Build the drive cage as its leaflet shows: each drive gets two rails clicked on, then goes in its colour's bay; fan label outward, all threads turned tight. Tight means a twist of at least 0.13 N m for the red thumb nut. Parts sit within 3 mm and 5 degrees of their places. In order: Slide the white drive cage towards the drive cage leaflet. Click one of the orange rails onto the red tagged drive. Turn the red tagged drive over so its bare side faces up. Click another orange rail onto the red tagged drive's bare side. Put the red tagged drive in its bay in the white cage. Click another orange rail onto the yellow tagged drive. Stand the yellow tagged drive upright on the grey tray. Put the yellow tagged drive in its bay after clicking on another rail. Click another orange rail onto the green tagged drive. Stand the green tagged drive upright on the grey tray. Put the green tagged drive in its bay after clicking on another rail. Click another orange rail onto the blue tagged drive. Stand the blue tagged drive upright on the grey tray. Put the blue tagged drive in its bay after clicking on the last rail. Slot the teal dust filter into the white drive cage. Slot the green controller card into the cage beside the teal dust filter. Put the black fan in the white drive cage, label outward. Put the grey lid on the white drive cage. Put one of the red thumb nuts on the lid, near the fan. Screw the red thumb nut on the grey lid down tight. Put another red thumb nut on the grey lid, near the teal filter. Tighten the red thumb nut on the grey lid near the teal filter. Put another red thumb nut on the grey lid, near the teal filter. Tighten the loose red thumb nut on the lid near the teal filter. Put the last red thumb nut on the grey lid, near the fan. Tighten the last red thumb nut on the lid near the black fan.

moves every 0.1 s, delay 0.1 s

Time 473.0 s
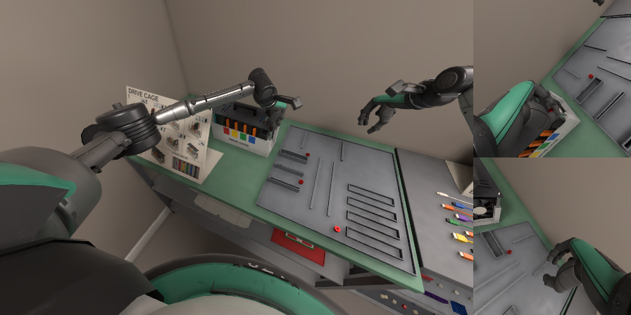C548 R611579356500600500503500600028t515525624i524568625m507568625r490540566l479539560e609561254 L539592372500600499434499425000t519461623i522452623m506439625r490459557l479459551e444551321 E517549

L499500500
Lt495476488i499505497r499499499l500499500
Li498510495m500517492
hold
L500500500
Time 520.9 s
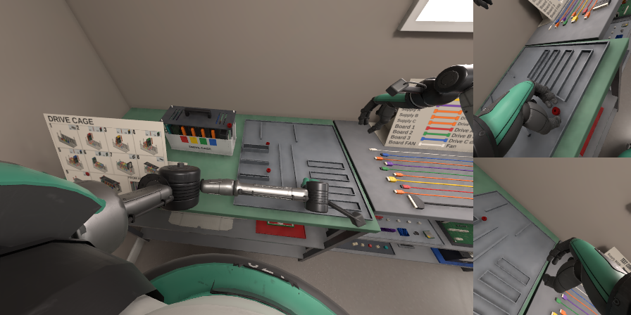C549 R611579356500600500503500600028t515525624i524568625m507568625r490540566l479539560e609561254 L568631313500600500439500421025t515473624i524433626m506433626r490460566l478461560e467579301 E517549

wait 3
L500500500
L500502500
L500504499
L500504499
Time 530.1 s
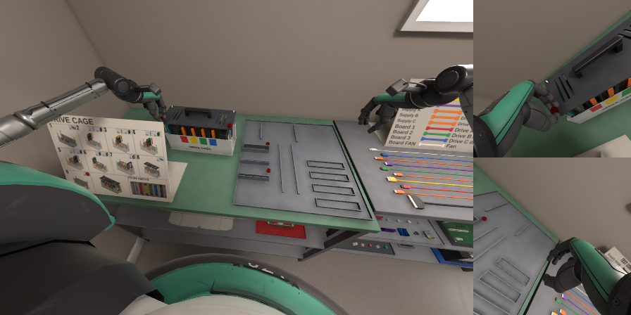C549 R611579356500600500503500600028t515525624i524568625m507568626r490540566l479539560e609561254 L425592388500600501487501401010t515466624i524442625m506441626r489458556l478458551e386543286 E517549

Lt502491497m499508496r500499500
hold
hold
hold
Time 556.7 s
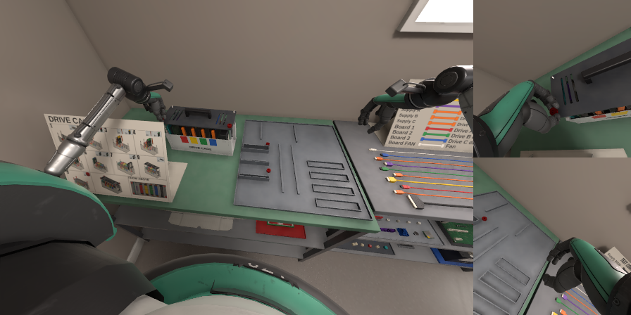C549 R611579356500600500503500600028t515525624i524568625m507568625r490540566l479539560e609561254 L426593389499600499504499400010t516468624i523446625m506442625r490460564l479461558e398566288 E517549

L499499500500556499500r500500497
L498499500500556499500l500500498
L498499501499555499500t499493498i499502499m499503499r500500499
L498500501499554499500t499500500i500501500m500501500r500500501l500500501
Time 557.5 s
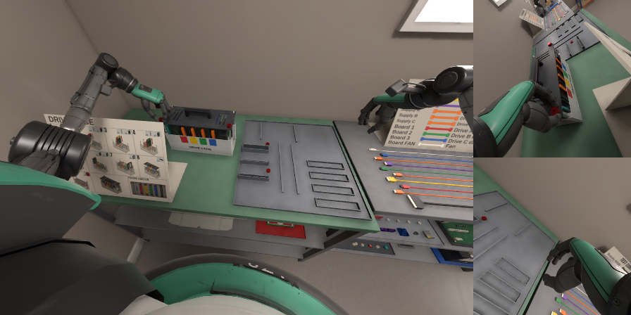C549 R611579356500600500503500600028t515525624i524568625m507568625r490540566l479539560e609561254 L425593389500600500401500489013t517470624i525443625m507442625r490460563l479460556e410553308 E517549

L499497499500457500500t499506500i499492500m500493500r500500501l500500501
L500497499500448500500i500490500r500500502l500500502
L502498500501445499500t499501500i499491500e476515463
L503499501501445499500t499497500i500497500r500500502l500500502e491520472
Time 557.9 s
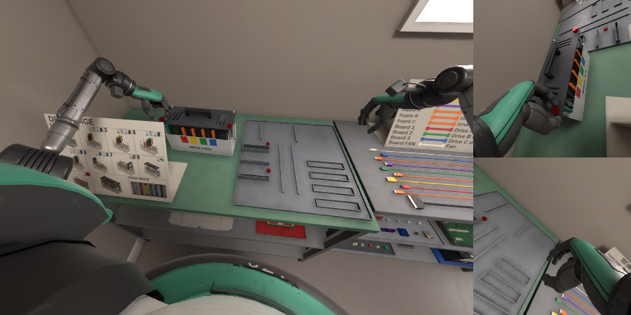C549 R611579356500600500503500600028t515525624i524568625m507568625r490540566l479539560e609561254 L425593389499600499420499440025t516475624i524436625m506435625r490460564l478460557e400560296 E517549

L502499501501444500500
L501499501501443500500t500498500r500500501e507515494
L500500500501442500500t500498500m500501500r500500501l501500501
L500501500501440500500t500495500i500504500m500505500
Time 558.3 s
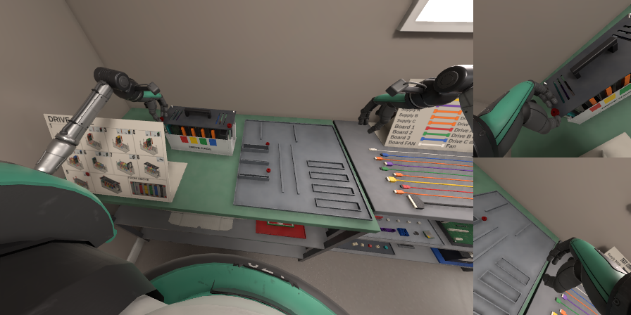C549 R611579356500600500503500600028t515525624i524568625m507568625r490540566l479539560e609561254 L425592389500600500492500400025t515473624i524433625m506434625r490460565l478460559e398567287 E517549

L499500501500440501500
L499500501500440501500t500495500i500504500m500505500
L500501500500441501500t500501500i500505500m500505500
L501501500499458501500t501500500m500505500
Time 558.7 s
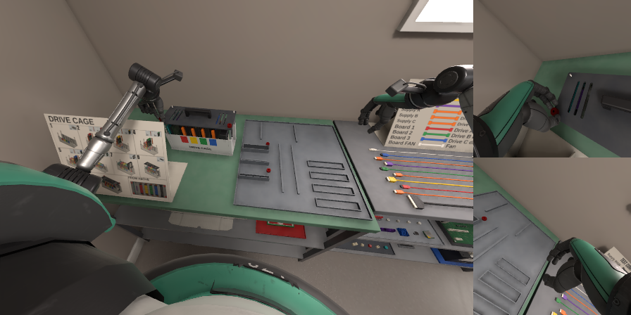C549 R611579356500600500503500600028t515525624i524568625m507568625r490540566l479539560e609561254 L425593389501600501573500432018t514470625i524437625m506438625r490460566l479461560e411572297 E517549

Li500505500m500505500
L501500499499514501500i500505500m500501499
L501500499499541500500i500505500
L501500499498555500500i500505500e458497470
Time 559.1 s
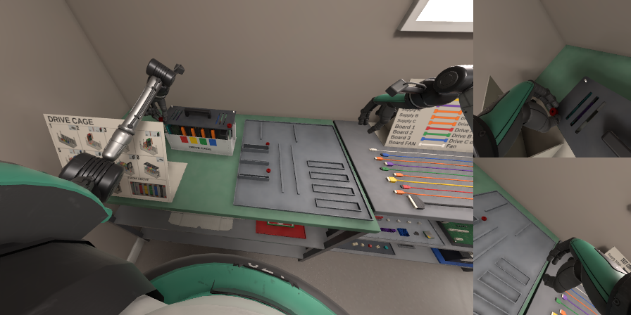C549 R611579356500600500503500600028t515525624i524568625m507568625r490540566l479539560e609561254 L425593389500600500589500454014t515470625i524442625m507441626r490460566l479461560e417572301 E517549

L502500499499559500500i500505500
L502499499499559500500t499495499i499502499m500502499
L501499500499559499500t500490497i499503498m500505498r500500498l500500498
L500499500499558499500t501486496i498505497m499507497r500500497
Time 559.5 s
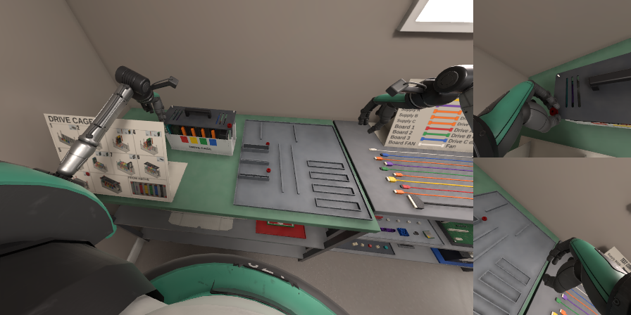C549 R611579356500600500503500600028t515525624i524568625m507568625r490540566l479539560e609561254 L426593389499600499523499403011t516470625i524446626m507440625r490460566l479461560e401569289 E517549

L499499500500557499500t501486496l500500497
L498499501500556499500t500487496r500500497
L497499501500556499500t498487496r500500497l501500498
L498499501500556499500r500500497l501499498
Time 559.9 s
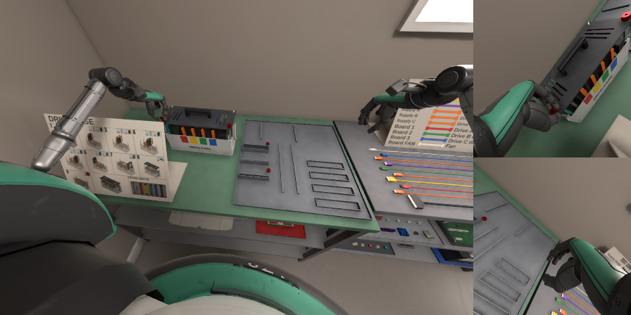C548 R611579356500600500503500600028t515525624i524568625m507568625r490540566l479539560e609561254 L426593389499600499441498419008t518468624i523447625m506442625r490460563l479460557e398563291 E517549

L498500502499554499500t496488496r500500497l501499498
L498500502499546499500r500500497l500500498
L499499502500526499500t495488496l500500498
Lr500499497l500500498
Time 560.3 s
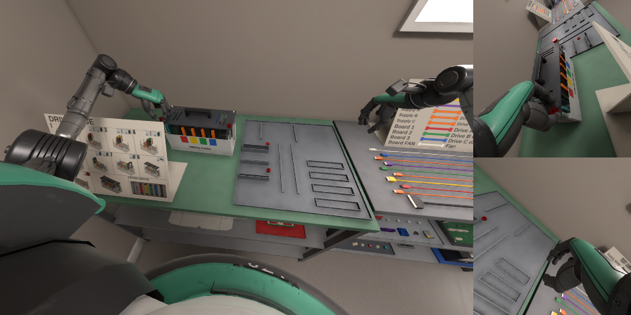C548 R611579356500600500503500600028t515525624i524568625m507568625r490540566l479539560e609561254 L425593389499600500401499483009t518467624i524445625m506442625r490460560l479460554e408555307 E517549

hold
L500500502499501500500
Lt495489496i498507497r499499499l500499499
L500499502500500500500
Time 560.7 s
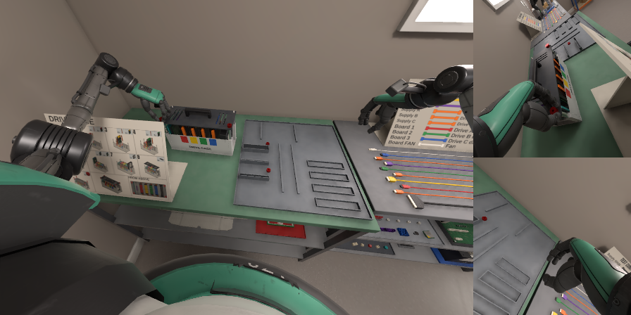C548 R611579356500600500503500600028t515525624i524568625m507568625r490540566l479539560e609561254 L425593389500600500400500491009t517467624i524445625m506442625r490459557l479460552e410553309 E517549

hold
Li499507498r500498499l500499499
L500500501
hold
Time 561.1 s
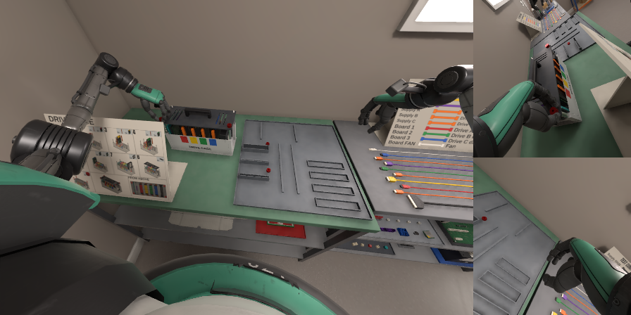C548 R611579356500600500503500600028t515525624i524568625m507568625r490540566l479539560e609561254 L425593388500600500400500491009t517467624i523445625m506442625r490459556l478459551e410553309 E517549

hold
hold
L500500502500499500500t497491497i499504498m500504498
L500499503500498500500t499497499i500501499m500502499
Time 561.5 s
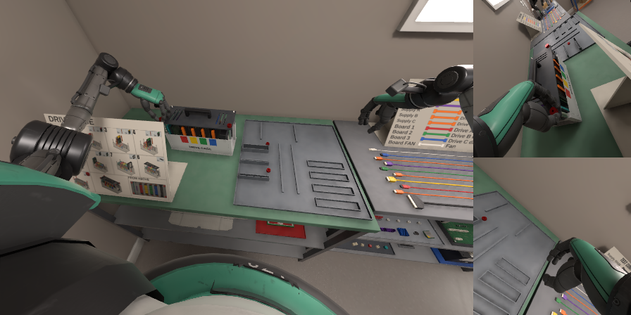C548 R611579356500600500503500600028t515525624i524568625m507568625r490540566l479539560e609561254 L425593388500600500400500491009t516467624i524446625m506442625r490457556l478458551e410554308 E517549

Lt500501500i500499500m500499500
L500499503500497500500t500501500i500499500m500499500
L500499502500479500500t500502500i499499500m500498500
L501498502500459500500t500502500i499498500m500497500
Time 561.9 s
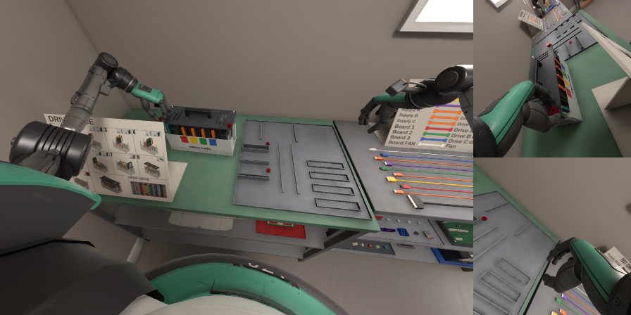C549 R611579356500600500503500600028t515525624i524568625m507568625r490540566l479539560e609561254 L425593389500600500401500488012t516469624i525443626m506441625r490457556l478458551e409554308 E517549

L501497501500448499500t499505500i500494500m500494500r500501501l500501501
L501498500501445499500t499506500i500490499r500501502
L502499499501445500500i499492499r500502506l501502505e488517470
L503499500501444500500t499500500i499496500r500501504l500501503
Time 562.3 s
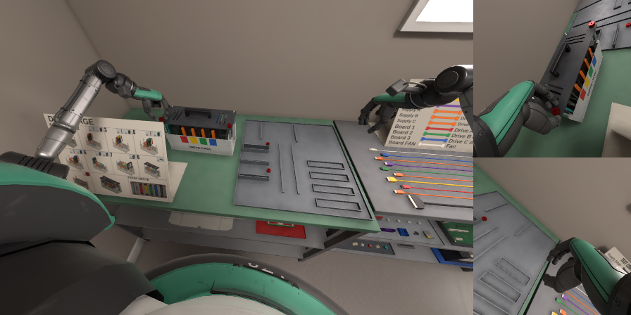C549 R611579356500600500503500600028t515525624i524568625m507568625r490540566l479539560e609561254 L425593389499600499433499426023t516474624i525437625m506435625r490458557l478459551e398561292 E517549

L502499501501443499500t500497500m501499500l501502506e506516493
L500500501501442500500t500498500i500499500r500501506
L499501500500440500500t500495500i500504500m500504500l501501504
L499499501501440500500t500495500
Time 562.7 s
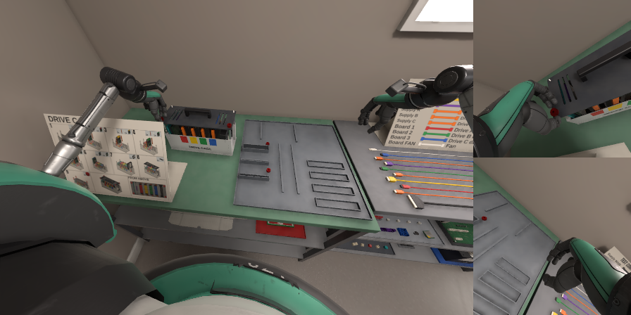C549 R611579356500600500503500600028t515525624i524568625m507568626r490540566l479539560e609561254 L425592389500600499512499401025t515473624i524433625m506434625r490459562l479461557e399568288 E517549

L499500501500440501500m500504500
L500501500499440501500t500496500i500505500m500504500
L501501499499456501500t500501500i500505500m500504500
L501500500499481501500i500505500m500504500
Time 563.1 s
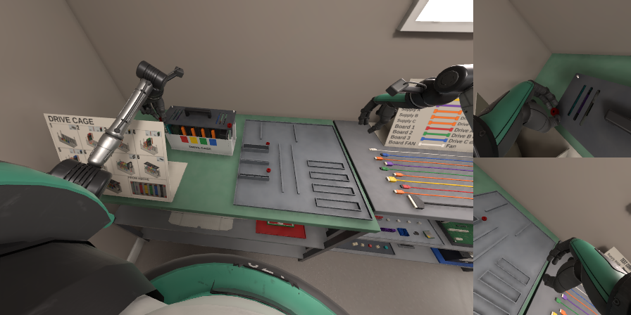C549 R611579356500600500503500600028t515525624i524568625m507568625r490540566l479539560e609561254 L425593389501600501585499448017t515470625i524438625m506439625r490460566l479461559e416572300 E517549

L500500500499511501500i500505500m500499500
L501500499499538501500i500505500m500499500
L501500499499554500500i500505500
L501499499499559500500i500505500e458492469
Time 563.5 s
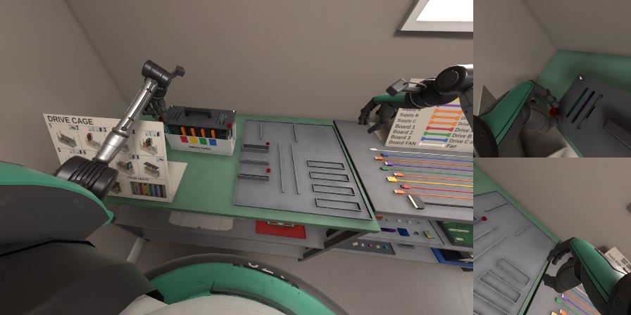C549 R611579356500600500503500600028t515525624i524568625m507568625r490540566l479539560e609561254 L425593389500600500580500440014t515471624i524444626m506439625r490460566l479461559e414572298 E517549

L502499499499560500500t500496499i500502499m500502499r500500499
L502499499499560499500t501490498i499504498m500504498r500499498l500499498
L500499500500559499500t501485496i498506497m500507497r500500497l501500497
L499499500500557499500r500500497l501500497
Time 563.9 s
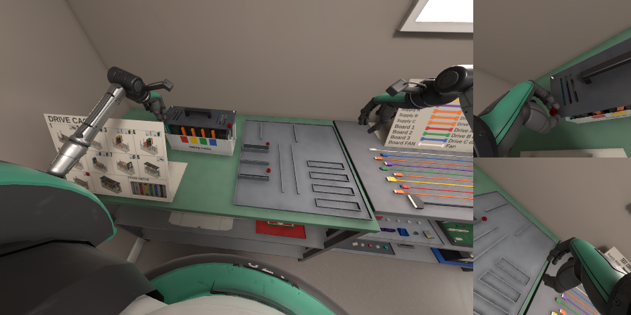C549 R611579356500600500503500600028t515525624i524568625m507568625r490540566l479539560e609561254 L426593389499600499503499400010t515469624i524447625m506440625r490460565l479461559e399567288 E517549

L498499501500556499500r500500497l501500498
L497499501500556499500t498489497r500500497l500500498
L497499502500555499500t497489497r500500497l500500498
L497500502499554499500t496489497m500504499r500500497l500500498
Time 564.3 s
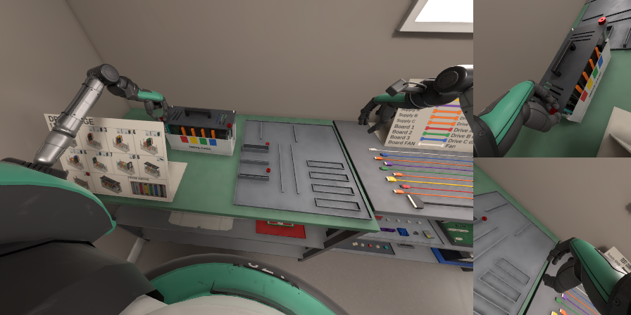C548 R611579356500600500503500600028t515525624i524568625m507568625r490540566l479539560e609561254 L426593388499600499427499432008t518467624i523448625m506442624r490460562l479461556e399562294 E517549

L498500502499548499500r500500497l500499498
L499500503500528499500
L499499503500510499500t494491497m499505498r500499498l500499498
hold
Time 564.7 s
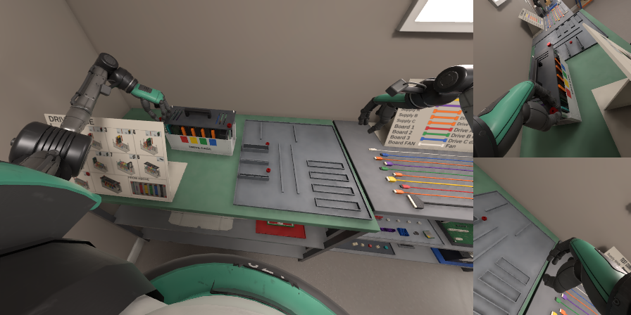C548 R611579356500600500503500600028t515525624i524568625m507568626r490540566l479539560e609561254 L425593388500600500401500489008t519466624i524446625m507441625r490460558l479460553e410554308 E517549

L500500503
L500501501t494491497m500506498r499499499l500499499
hold
hold
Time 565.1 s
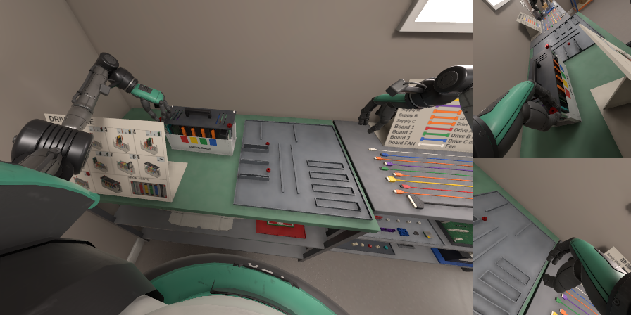C548 R611579357500600500503500600028t515525624i524568625m507568625r490540566l479539560e609561255 L425593388500600500400500491008t517466624i524447625m506441625r490459557l478459552e410553309 E517549

Li499505498m500506497r500498499
Lt496492498i499504499m500505498r500499499
L500500503t498497499i500501499m500502499
L500499504500501500500t500501500i500499500m500499500r500501501
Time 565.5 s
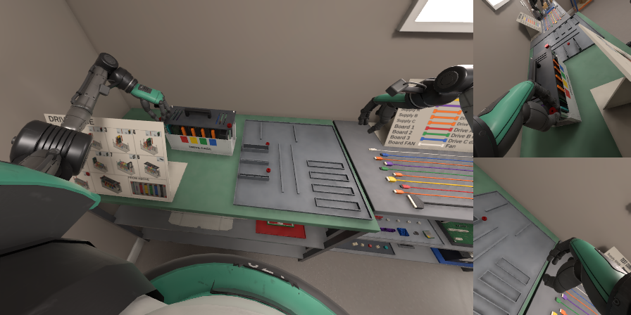C548 R611579356500600500503500600028t515525624i524568625m507568625r490540566l479539560e609561254 L425593388500600500400500491008t516466624i524447625m506441625r490457556l478458551e410553309 E517549

Lt500501500i500499500
L501500503500500500500t499502500i499499500m500498500
L501500503500499500500t499502500i499498500m500498500
Lt499505499i499495499m500495500l500500501
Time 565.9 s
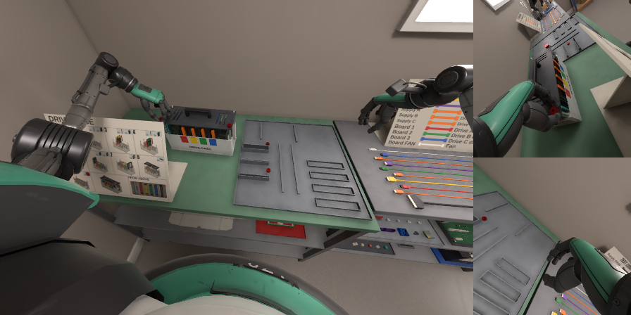C549 R611579356500600500503500600028t515525624i524568625m507568625r490540566l479539560e609561254 L425593388500600500400500492012t517469624i525444626m506439625r490458557l478459551e411553309 E517549

Lt499508500i500486500m500494500r500500503l500501504
Lt499506500i500487499r500501504l500501503
Lt499502500i500492500r500503504l501502505
Lt499499500i500499500r500501505l500500503
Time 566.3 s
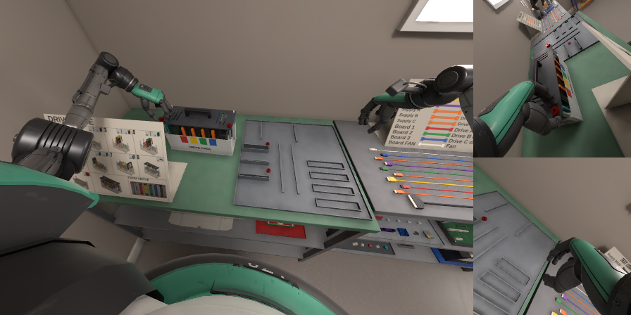C549 R611579356500600500503500600028t515525624i524568625m507568625r490540566l479539560e609561254 L426593389500600500400500491028t516475624i524432625m506433625r490459559l478459554e411553309 E517549

Lr500500504l500500503
Li500502500r500499503l500500502
L500500499i499500500r500500503l501501503
L499499498t500496499i500501499m500502499r500500501l501501501
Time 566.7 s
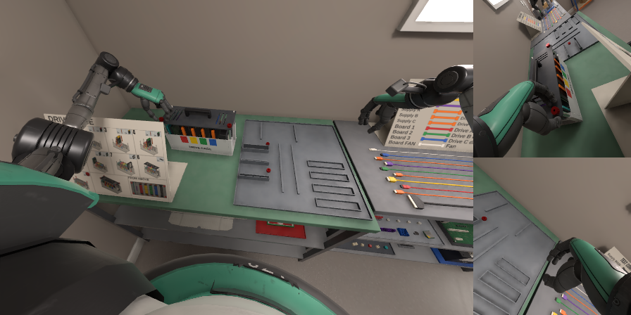C549 R611579356500600500503500600028t515525624i524568625m507568625r490540566l479539560e609561254 L426593389500600500400500491028t515475624i524431625m506432625r490460564l478460557e411553309 E517549

L499499498500489500500t500499500i500501500m500501500r500500501l501501501
L500498499501467500500t500498500m500501500
L500497500501451500500t500495499i500503500m500503499r500499498l500500499
L501497499501446499500t501489497i499505499m500506498r500500497l500500497
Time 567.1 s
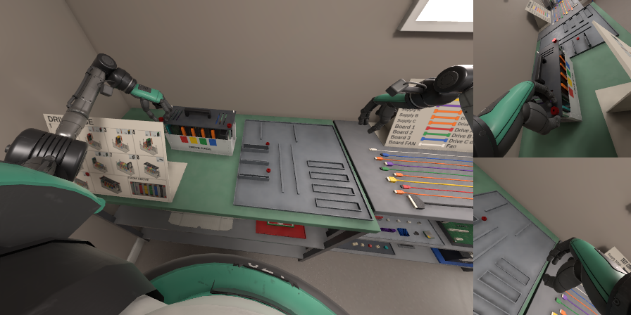C549 R611579356500600500503500600028t515525624i524568625m507568625r490540566l479539560e609561254 L425593388499600500405499469025t515473624i524432625m506433625r490460566l479461559e405557302 E517549

L502498500501445499500t500501500i500499500m500499500r500500501l500500501e481515465
L503499500501444499500i500499500m500497501r500500502e494518476
L502499501501443500500t500507502i501498501l500500502
L501500501501442500500t500503501m500499501
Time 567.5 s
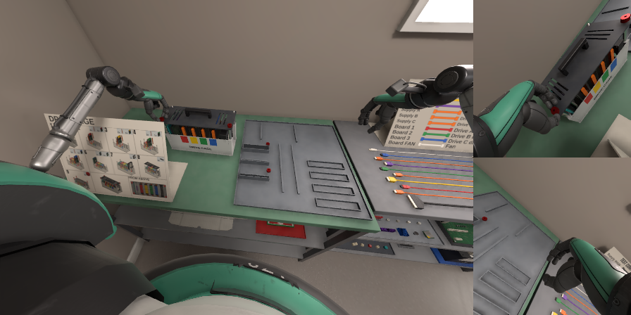C548 R611579356500600500503500600028t515525624i524568625m507568625r490540566l479539560e609561254 L425592388500600499459499409021t515470623i523434625m506435625r490460566l479461559e397565288 E517549

L500500501501442500500t500499501i500501501m500503501
L499500501501441500500t500495500i500505500m500505500
L499500501501440501500t500494500i500506500m500505500
L499501500500440501500t500495500i500506500m500506500
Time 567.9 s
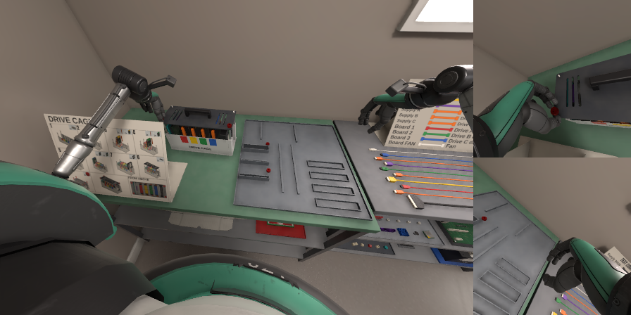C549 R611579356500600500503500600028t515525624i524568625m507568625r490540566l479539560e609561254 L425592388501600500533500406024t515473625i524434626m506435626r490460566l479461560e403570291 E517549

L500501500499446501500t500495500i500506500m500505500
L501500500499468501500t500500499i500506500m500506500
L501500500499495501500t501500500i500506500m500501500
L500501499499525501500t501495499i499502499m500503498
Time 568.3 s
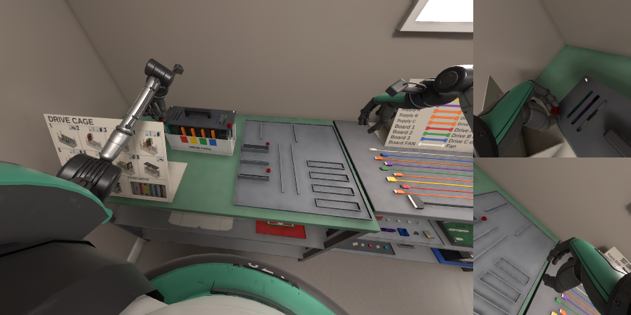C549 R611579356500600500503500600028t515525624i524568625m507568625r490540566l479539560e608561254 L425593389501600501592500461013t514469625i524442626m506441626r490460566l479461560e418571302 E517549

L501500499499548501500t501489497i499503498m500505497r500500498l500499498
L501499499499558500500t501485496i498504498m500506497r500500497l501500497
L502499500499560500500t500485495i498507497m500506497l501499497
L502499500500560500500t500487496m499507497r500500497l501499497
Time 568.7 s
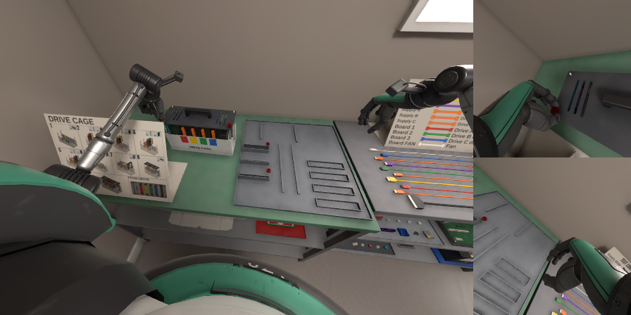C549 R611579356500600500503500600028t515525624i524568625m507568625r490540566l479539560e609561254 L425593389500600500564500424011t515467624i524442626m506442625r490460565l478461559e407571293 E517549

L502499500500559499500r500500497
L501499500500558499500i499507498l500500498
L500499500500556499500r500500497l500500498
L500499500500555499500
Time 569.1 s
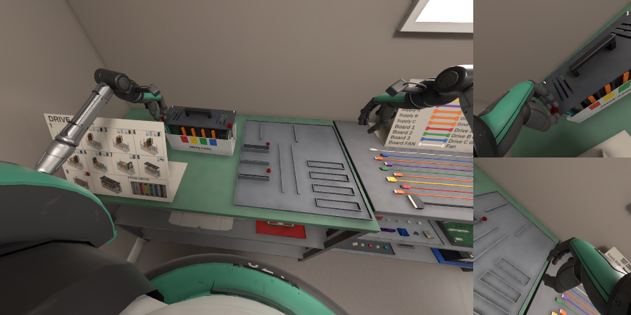C549 R611579356500600500503500600028t515525624i524568625m507568625r490540566l479539560e609561254 L425593388499600499470499405010t515467624i523443625m505442625r490460561l479460555e397565287 E517549

L500499500499556500500r500499497l500499498
L499500500500556500500
L499500500500554499500
L500500499500538500500t499487496r499499498l500499498
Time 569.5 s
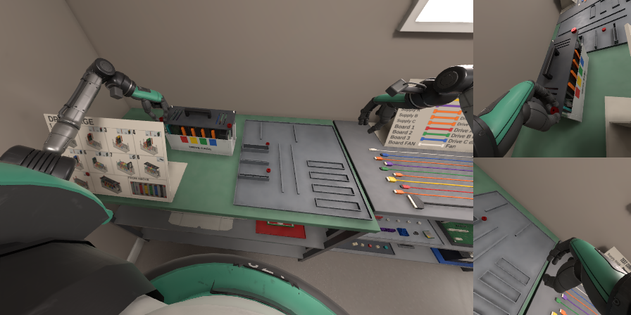C549 R611579356500600500503500600028t515525624i524568625m507568625r490540566l479539560e609561254 L425593388499600499414499449010t515467624i524443626m505442625r490459558l479459553e403559300 E517549

L500499499500516500500
hold
Lt497489497i499505498m501504499r500499499
L500500499500500501500t497490497i499504498m501503499
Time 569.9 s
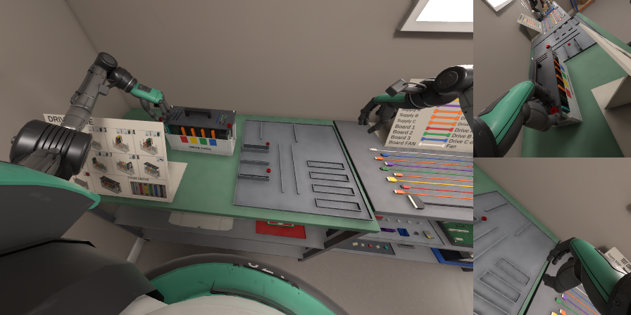C549 R611579356500600500503500600028t515525624i524568625m507568625r490540566l479539560e609561254 L425593388501600500400501492010t516467624i524443626m505443625r490458556l478458551e410553308 E517549

hold
Lt500494498i500503499m500503498
L500499500500499500500t501498499i500501500m499501499
L500499500500498500500t501501500i500499500m499500500
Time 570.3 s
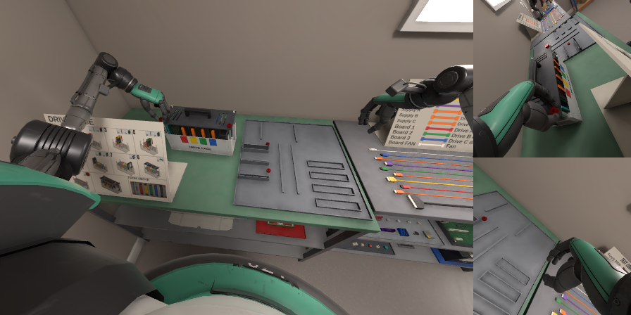C549 R611579356500600500503500600028t515525624i524568625m507568625r490540566l479539560e609561254 L425593388500600500400500492011t513467624i524443625m507441626r490458556l478458551e410553308 E517549

Lt501501500i500498500m500499500
L500500500500494500500t500502500i500498500m500498500
L500499500500474500500t500502500i500497500m500497500
L500497500500456500500t500506500i500492500m500493500r500501502l500501501
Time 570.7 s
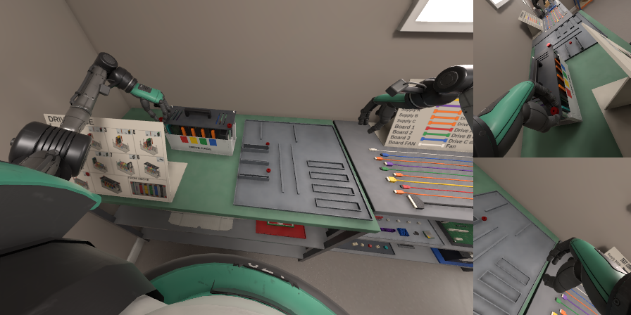C549 R611579356500600500503500600028t515525624i524568625m507568625r490540566l479539560e609561254 L425593388500600500401500487014t514470624i524441625m506440626r490458556l478458551e409554307 E517549

L500497499501448500500t501504500r500503503l501503503
L501498499501445500500t501501500i500495500r500502506l500501504e477515463
L503499500501444499500m500499500r500501504l500501503e490517472
L502499501501444499500r500500503l500499504e502520483
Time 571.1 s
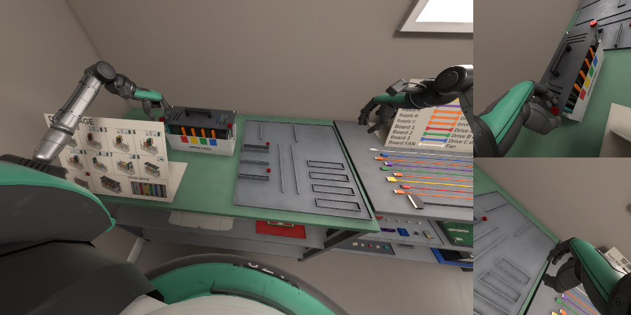C549 R611579356500600500503500600028t515525624i524568625m507568625r490540566l479539560e609561254 L425592388499600499436499423026t515474624i524434625m506433626r490460559l478460553e398562291 E517549

L501500501501443500500r500500502l501501505
L500500501501441501500t500498500i500502500m500502500r500500505
L499500501501440501500t500495500i500505500m500505500
L499500500501440500500t500495500m500505500
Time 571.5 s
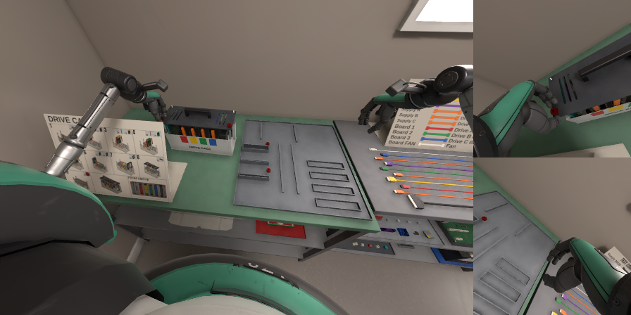C549 R611579356500600500503500600028t515525624i524568625m507568625r490540566l479539560e609561254 L425592388501600499517499401024t515472624i524434625m506434626r490460564l479461559e400569288 E517549

L499501500500440500500t500495500i500505500m500506500
L499501500499442501500t500495500i500505500m500506500
L500500500499461502500t500500499i500505500m500506500
L501500500499487502500t501500500i500506500m500506500
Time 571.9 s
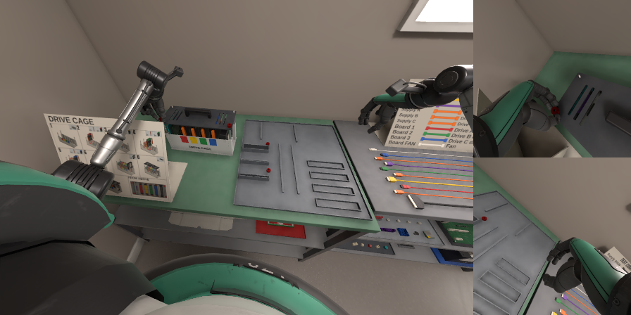C549 R611579356500600500503500600028t515525624i524568625m507568625r490540566l479539560e609561254 L425593388502600501587499451013t514469625i524440626m506441626r490460566l479461559e416572300 E517549

L500500500499517501500t501497500i499501500m500502499
L501500500499543500500t502491498i499502499m500504498r500500499l500500499
L502500499499556500500t501485496i499503498m500505497r500500497l500500497
L502500499499559500500t501484495i499506498m500506497l501500497
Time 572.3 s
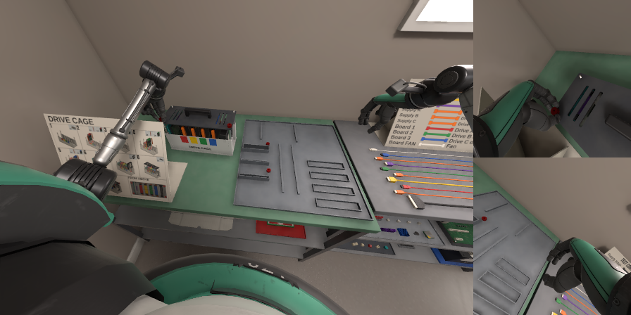C549 R611579356500600500503500600028t515525624i524568625m507568625r490540566l479539560e609561254 L425593389500600500577500436011t515468625i524442626m506443626r490460566l479461559e413573297 E517549

L502500500500560500500i498507497m500507496r500500497
L502499500500560500500t500487496r500500497l501499497
L501499500500558500500t500487496
L501499500500556499500t500487496i499506498r500500497
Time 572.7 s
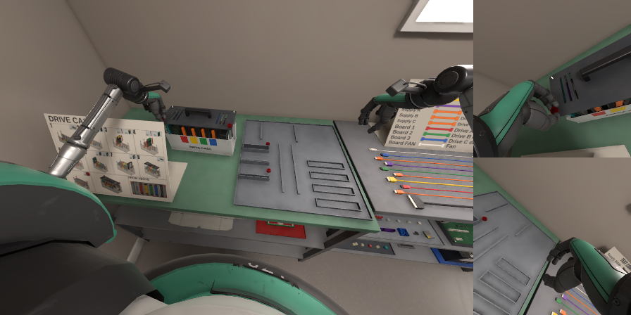C549 R611579356500600500503500600028t515525624i524568625m507568625r490540566l479539560e609561254 L425593388499600499509499400010t515466624i524442625m506442626r490460563l479461557e399568287 E517549

L500499500499557499500r500500497l500500498
L500499500499558499500
L500500500500557499500
L500500499500555499500r500499498l500499498
